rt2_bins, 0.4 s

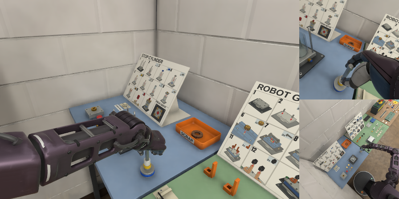R 487 -325 948, -1 35 -94, 100 3 0, 27, tips 13 20 104, 20 59 105, 5 59 105, -8 34 56, -18 33 50. Base. Camera 275 -691 1328, 46 77 -44, 86 -52 -1

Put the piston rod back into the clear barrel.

0 129 128 145 74 126 128 170 128 128 128 128 128 128 128 128 128 128 128 128 128 128 128 128 128 128
